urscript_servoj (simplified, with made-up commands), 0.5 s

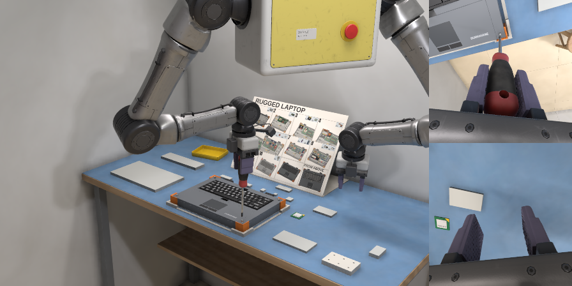R joints -34 25 -16 113 1 -69 66, 171 -281 119, 14 -11 -98, -62 -79 0, 52. L joints 18 30 -79 122 23 -95 -4, 205 75 216, 0 1 -100, -100 -6 0, 31. Torso joints 655. Base. Camera -1154 623 829, 89 -30 -34, -32 -95 -1
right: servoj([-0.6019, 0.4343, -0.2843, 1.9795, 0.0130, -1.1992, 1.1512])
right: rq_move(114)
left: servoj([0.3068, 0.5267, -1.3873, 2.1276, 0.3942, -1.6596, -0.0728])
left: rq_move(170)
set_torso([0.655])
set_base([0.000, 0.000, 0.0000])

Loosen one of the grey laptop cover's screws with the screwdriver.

right: servoj([-0.6008, 0.4342, -0.2844, 1.9779, 0.0136, -1.1988, 1.1509])
left: servoj([0.6252, 0.5306, -1.7441, 2.1290, 0.5301, -1.5230, -0.9956])
left: rq_move(255)
set_base([0.000, 0.000, 0.0004])
